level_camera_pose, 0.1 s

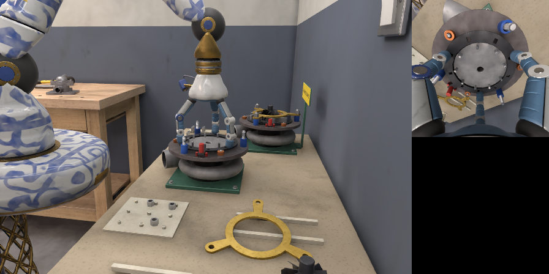R 7 211 727, 1 100 0, 97 -1 24, 118, tips 0 -67 147, 58 33 147, -59 33 147. Base. Camera 317, 0 28 96, 100 -1 0
R502553432501600500597499524118t500500500i500500500m500500500 B500500500

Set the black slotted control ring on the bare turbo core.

R502553432501600500597499524104t500526500i466481498m534481499
